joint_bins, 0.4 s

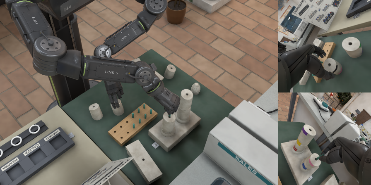R joints 85 25 -105 74 63 -40 46, 659 -78 181, 3 3 -100, 94 33 4, 0, tips 13 32 105, 14 47 106, 6 37 53, -8 36 47, -18 35 43. L joints 64 5 -110 100 13 -71 80, 410 -120 75, 18 6 -98, -81 58 -12, 60, tips 13 -3 105, 20 -76 106, 6 -76 106, -8 -34 56, -18 -33 50. Torso joints 754. Base. Camera 998 -637 1067, -42 48 -77, 76 66 0

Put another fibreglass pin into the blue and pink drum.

124 126 128 124 125 131 128 0 128 128 128 128 128 128 128 128 128 128 128 128 128 128 128 125 128 127 123 124 132 128 190 128 128 128 128 128 128 128 128 128 128 128 128 128 128 128 128 128 128 128
